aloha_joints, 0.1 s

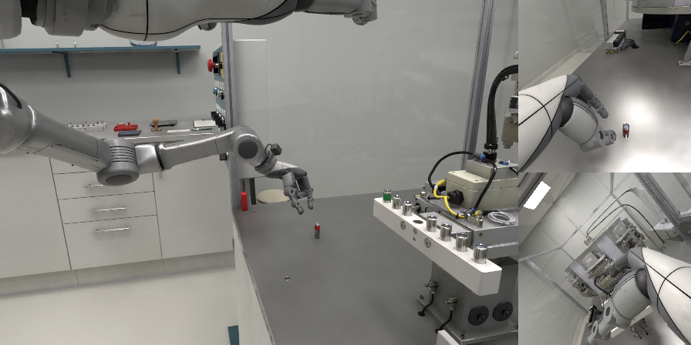R joints 57 80 -22 143 -140 56 -31, 523 -122 496, 46 88 -12, 89 -44 12, 104, tips 9 -10 133, 25 112 135, 7 113 135, -11 113 131. L joints 28 53 -9 76 -133 56 -130, 735 448 83, 27 -36 -89, -81 -59 0, 13, tips 15 -30 134, 16 -72 136, 7 -47 80, -11 -43 71. Torso joints 721. Camera 450 -417 439, 18 95 -27, 98 -19 -3
[0.483, 0.920, -0.165, 1.332, -2.322, 0.984, -2.273, 0.13, 0.015, -0.030, 0.134, 0.016, -0.072, 0.136, 0.007, -0.047, 0.080, -0.011, -0.043, 0.071, 0.986, 1.397, -0.379, 2.497, -2.446, 0.978, -0.544, 1.00, 0.009, -0.010, 0.133, 0.025, 0.112, 0.135, 0.007, 0.113, 0.135, -0.011, 0.113, 0.131, 0.721]

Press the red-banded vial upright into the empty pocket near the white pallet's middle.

[0.486, 0.919, -0.166, 1.331, -2.323, 0.985, -2.272, 0.13, 0.015, -0.030, 0.135, 0.016, -0.072, 0.135, 0.007, -0.047, 0.080, -0.011, -0.043, 0.071, 0.986, 1.397, -0.379, 2.497, -2.446, 0.978, -0.544, 1.00, 0.009, -0.010, 0.133, 0.025, 0.112, 0.135, 0.007, 0.113, 0.135, -0.011, 0.113, 0.131, 0.721]
